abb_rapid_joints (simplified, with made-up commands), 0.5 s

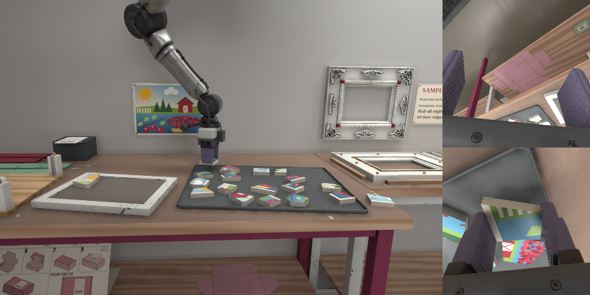R joints -4 63 -110 97 -34 -42 6, -119 -404 47, 0 -1 -100, -87 -50 1, 47. L joints 48 -2 -61 69 40 -96 56, 525 -64 275, 0 0 -100, 0 -100 0, 94. Torso joints 678. Base. Camera 530 309 292, -68 -70 -21, -71 70 1
T_ROB_R: MoveAbsJ [-4.3,62.5,-110.2,97.0,-33.5,-42.3,6.3], v10, fine, tool0;
T_ROB_R: g_MoveTo 47.0;
T_ROB_L: MoveAbsJ [47.9,-1.6,-61.1,68.9,40.1,-96.3,56.3], v10, fine, tool0;
T_ROB_L: g_MoveTo 94.0;
Set_torso [678.2];
Set_base [0.0,0.0,0.0];

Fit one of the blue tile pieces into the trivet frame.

T_ROB_R: MoveAbsJ [7.4,70.3,-107.1,104.7,-15.1,-35.8,7.9], v300, fine, tool0;
T_ROB_R: g_MoveTo 44.5;
T_ROB_L: MoveAbsJ [47.9,-1.6,-61.1,69.0,40.1,-96.4,56.3], v10, fine, tool0;
Set_base [0.1,0.0,0.0];
